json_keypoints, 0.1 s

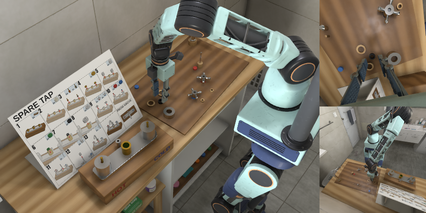R 448 98 61, 0 1 -100, -99 14 0, 37. Base. Camera -144 858 1126, 40 -51 -76, -79 -61 -1
{"arm": {"points": [447.1, 97.8, 180.5, 475.6, 94.6, 60.6, 419.5, 102.2, 60.4]}, "base": [0.0, 0.0, 0.000]}

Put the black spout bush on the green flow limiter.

{"arm": {"points": [447.7, 94.5, 168.0, 476.2, 91.3, 48.1, 420.1, 98.9, 47.9]}, "base": [-0.1, 0.2, 0.000]}
